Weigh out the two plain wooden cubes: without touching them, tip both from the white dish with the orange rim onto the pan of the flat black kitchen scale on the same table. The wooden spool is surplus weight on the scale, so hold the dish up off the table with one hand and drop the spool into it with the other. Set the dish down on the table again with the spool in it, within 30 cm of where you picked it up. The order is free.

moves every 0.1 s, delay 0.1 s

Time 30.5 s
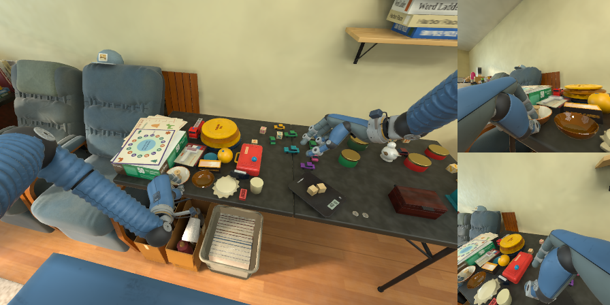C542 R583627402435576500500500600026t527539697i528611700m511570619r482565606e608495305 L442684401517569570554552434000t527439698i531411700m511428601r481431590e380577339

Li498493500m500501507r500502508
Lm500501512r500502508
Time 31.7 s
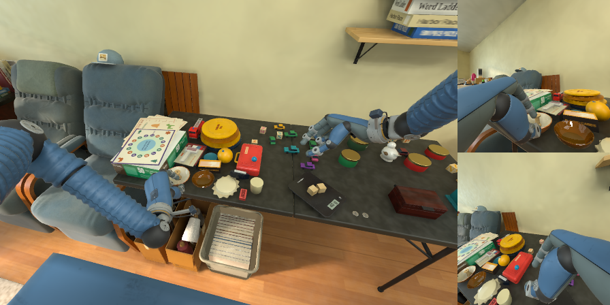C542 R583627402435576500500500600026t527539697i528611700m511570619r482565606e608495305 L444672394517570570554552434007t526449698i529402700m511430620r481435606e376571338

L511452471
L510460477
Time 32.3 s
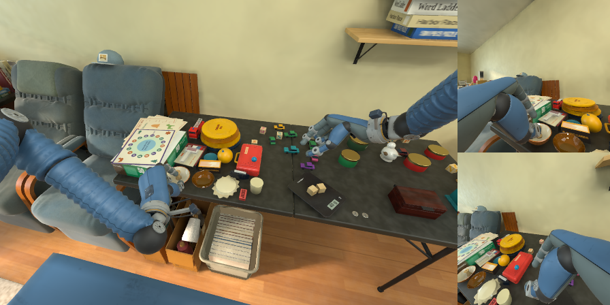C542 R583627402435576500500500600026t527539697i528611700m511570619r482565606e608495305 L449653383517570569554552434007t526449698i529402700m511430620r481435606e373564338

hold
hold
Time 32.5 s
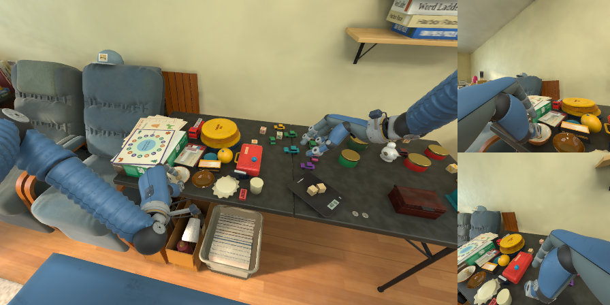C542 R583627402435576500500500600026t527539697i528611700m511570619r482565606e608495305 L449653383517570570554552434007t526449698i529402700m511430620r481435606e373565338

hold
L501497499
hold
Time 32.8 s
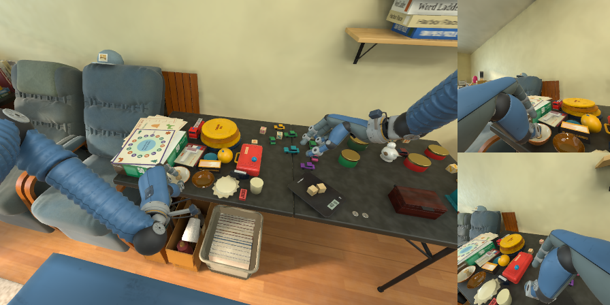C542 R583627402435576500500500600026t527539697i528611700m511570619r482565606e608495305 L449653383517569570554552435007t526449698i529402700m511430620r481435606e373565338

hold
hold
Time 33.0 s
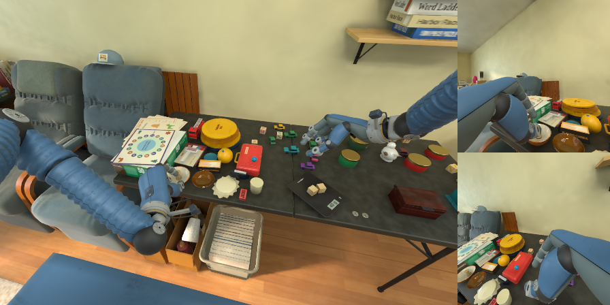C542 R583627402435576500500500600026t527539697i528611700m511570619r482565606e608495305 L449653383517569570554552435007t526449698i529402700m511430620r481435606e373565338

hold
hold
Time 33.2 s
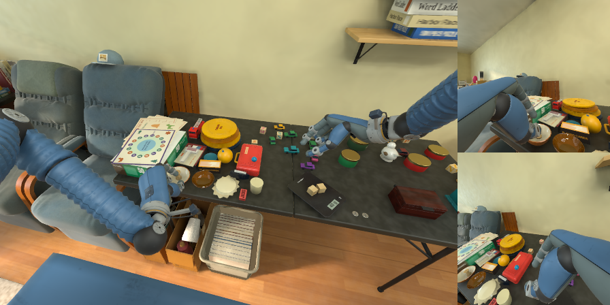C542 R583627402435576500500500600026t527539697i528611700m511570619r482565606e608495305 L449653383517569570554552435007t526449698i529402700m511430620r481435606e373565338

hold
hold
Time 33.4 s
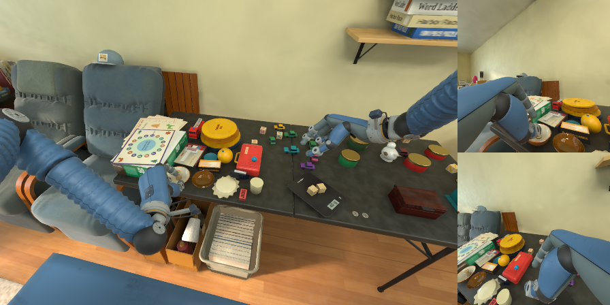C542 R583627402435576500500500600026t527539697i528611700m511570619r482565606e608495305 L449653383517569570554552435007t526449698i529402700m511430620r481435606e373565338

hold
hold
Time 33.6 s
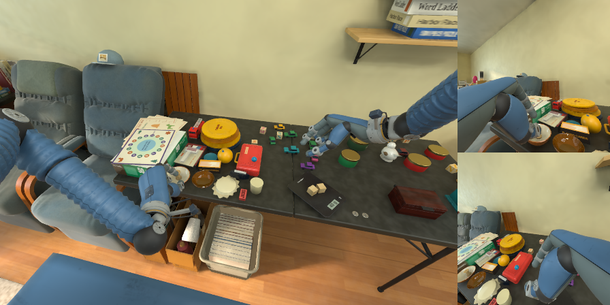C542 R583627402435576500500500600026t527539697i528611700m511570619r482565606e608495305 L449653383517569570554552435007t526449698i529402700m511430620r481435606e373565338

done
